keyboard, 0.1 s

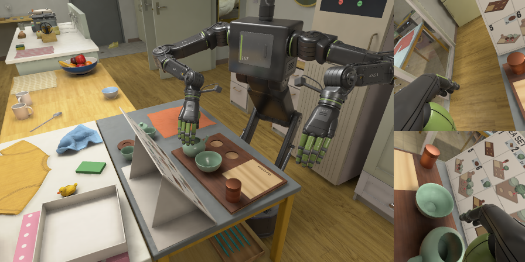R -31 578 915, 0 100 1, -20 1 -98, 96, tips 15 -15 121, 21 105 125, 4 110 124, -12 110 120, -28 107 100. L 311 467 632, 0 100 0, 62 0 78, 96, tips 15 12 123, 21 -104 125, 4 -106 126, -12 -107 122, -28 -104 102. Base. Camera 1444, -2 52 85, 100 3 0

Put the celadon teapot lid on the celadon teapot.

R> a6 r4 w5 e1 thumb 0 5 2 index 0 -8 2 middle 0 -6 1 ring 0 -6 1 little 1 -6 3
